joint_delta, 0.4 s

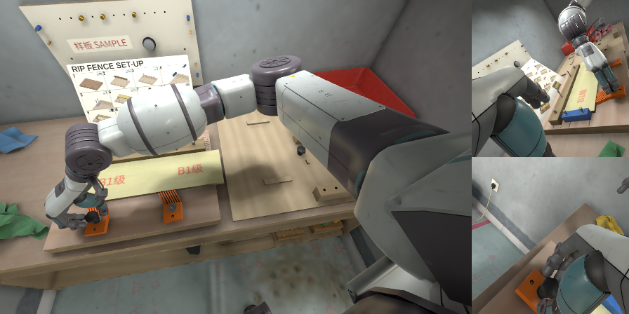R joints 88 17 -94 104 71 -49 1, 517 232 89, 1 -1 -100, 4 100 -1, 37, tips 21 29 153, 34 86 155, 9 87 154. L joints 84 77 -74 79 144 -74 -87, 636 511 241, 9 -33 -94, -22 91 -35, 119, tips 21 14 152, 30 -130 154, 6 -130 154. Torso joints 528. Base. Head -27 54. Camera 144 -34 654, 53 -27 -81, -46 -89 0

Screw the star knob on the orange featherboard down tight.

R488455537385771392019485t500509500i500495500m500492500 L500500500500500500500500i500500500m500500500 B500500500 E500500
